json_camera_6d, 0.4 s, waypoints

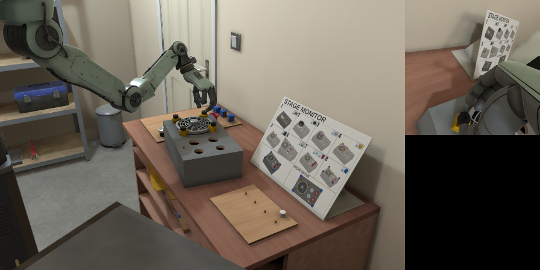R 7 -128 1525, 2 89 45, 80 25 -54, 34, tips 19 30 148, 31 82 150, 8 83 150, -13 48 79. Base. Camera 747, -2 -90 -45
{"arm": {"position": [0.007, -0.128, 1.525], "rotation": [0.600, -0.373, 0.708, 0.799, 0.253, -0.545], "gripper": 0.034, "thumb": [0.019, 0.030, 0.148], "index": [0.031, 0.082, 0.150], "middle": [0.008, 0.083, 0.150], "ring": [-0.013, 0.048, 0.079]}, "base": [0.000, 0.000, 0.000]}

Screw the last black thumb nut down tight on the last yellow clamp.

{"arm": {"position": [0.007, -0.110, 1.534], "rotation": [0.601, -0.371, 0.708, 0.799, 0.253, -0.545], "gripper": 0.034, "thumb": [0.019, 0.029, 0.148], "index": [0.031, 0.082, 0.151], "middle": [0.008, 0.082, 0.150], "ring": [-0.013, 0.048, 0.080]}, "base": [0.000, 0.000, 0.000]}
